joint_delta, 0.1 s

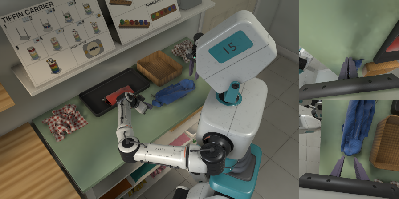R joints 117 96 -115 122 -91 93 -40, 318 -436 853, -1 0 -100, 91 -40 -1, 38. L joints 80 16 -91 75 118 -59 -65, 461 -104 829, -22 -63 -74, 93 -37 4, 3. Torso joints 286. Base. Camera 51 764 1942, 29 -61 -74, -90 -43 0

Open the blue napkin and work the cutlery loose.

R511483523502536511519500 L500500500500501500499497 B500500500
